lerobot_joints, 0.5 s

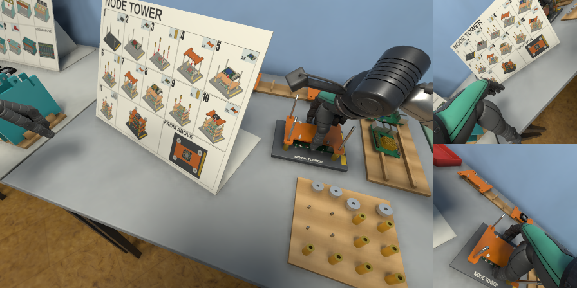R joints 67 52 -51 122 40 -92 66, 542 -179 47, 2 3 -100, 98 -20 1, 68, tips 15 5 124, 24 88 125, 6 88 125, -10 40 65, -21 38 58. L joints 71 123 -54 131 120 -48 -21, 383 371 123, 0 0 -100, -88 48 1, 96, tips 15 12 123, 21 -106 124, 4 -106 125, -13 -107 122, -28 -104 102. Torso joints 148. Base. Head 5 34. Camera 197 8 382, 66 7 -75, 8 -100 -2
{"right_j1.pos": 67.0, "right_j2.pos": 51.8, "right_j3.pos": -51.0, "right_j4.pos": 122.0, "right_j5.pos": 39.7, "right_j6.pos": -92.0, "right_j7.pos": 65.7, "right_grip.pos": 71, "right_thumb_x.pos": 15.5, "right_thumb_y.pos": 5.1, "right_thumb_z.pos": 124.4, "right_index_x.pos": 23.8, "right_index_y.pos": 88.3, "right_index_z.pos": 125.4, "right_middle_x.pos": 6.4, "right_middle_y.pos": 88.0, "right_middle_z.pos": 125.2, "right_ring_x.pos": -10.0, "right_ring_y.pos": 40.0, "right_ring_z.pos": 64.7, "right_little_x.pos": -21.0, "right_little_y.pos": 38.0, "right_little_z.pos": 58.0, "left_j1.pos": 71.2, "left_j2.pos": 123.5, "left_j3.pos": -54.0, "left_j4.pos": 131.5, "left_j5.pos": 120.4, "left_j6.pos": -48.5, "left_j7.pos": -21.0, "left_grip.pos": 100, "left_thumb_x.pos": 15.1, "left_thumb_y.pos": 12.0, "left_thumb_z.pos": 123.1, "left_index_x.pos": 21.1, "left_index_y.pos": -105.7, "left_index_z.pos": 124.2, "left_middle_x.pos": 4.0, "left_middle_y.pos": -106.2, "left_middle_z.pos": 125.3, "left_ring_x.pos": -12.5, "left_ring_y.pos": -106.9, "left_ring_z.pos": 121.5, "left_little_x.pos": -28.1, "left_little_y.pos": -104.4, "left_little_z.pos": 102.2, "t1.pos": 148.3, "forward.pos": 0.0, "left.pos": 0.0, "turn_left.pos": 0.0, "pan.pos": 4.9, "tilt.pos": 34.1}

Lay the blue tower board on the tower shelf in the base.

{"right_j1.pos": 69.3, "right_j2.pos": 50.9, "right_j3.pos": -49.6, "right_j4.pos": 121.9, "right_j5.pos": 41.8, "right_j6.pos": -94.8, "right_j7.pos": 64.8, "right_grip.pos": 71, "right_thumb_x.pos": 15.5, "right_thumb_y.pos": 5.1, "right_thumb_z.pos": 124.4, "right_index_x.pos": 23.8, "right_index_y.pos": 87.7, "right_index_z.pos": 125.4, "right_middle_x.pos": 6.3, "right_middle_y.pos": 88.3, "right_middle_z.pos": 125.2, "right_ring_x.pos": -10.0, "right_ring_y.pos": 40.0, "right_ring_z.pos": 66.0, "right_little_x.pos": -21.0, "right_little_y.pos": 39.1, "right_little_z.pos": 59.3, "left_j1.pos": 71.2, "left_j2.pos": 123.5, "left_j3.pos": -54.1, "left_j4.pos": 131.5, "left_j5.pos": 120.4, "left_j6.pos": -48.5, "left_j7.pos": -21.1, "left_grip.pos": 100, "left_thumb_x.pos": 15.1, "left_thumb_y.pos": 12.0, "left_thumb_z.pos": 123.1, "left_index_x.pos": 21.1, "left_index_y.pos": -105.7, "left_index_z.pos": 124.2, "left_middle_x.pos": 4.0, "left_middle_y.pos": -106.2, "left_middle_z.pos": 125.3, "left_ring_x.pos": -12.5, "left_ring_y.pos": -106.9, "left_ring_z.pos": 121.5, "left_little_x.pos": -28.1, "left_little_y.pos": -104.4, "left_little_z.pos": 102.2, "t1.pos": 148.4, "forward.pos": 0.2, "left.pos": 0.0, "turn_left.pos": 0.0, "pan.pos": 4.9, "tilt.pos": 34.1}
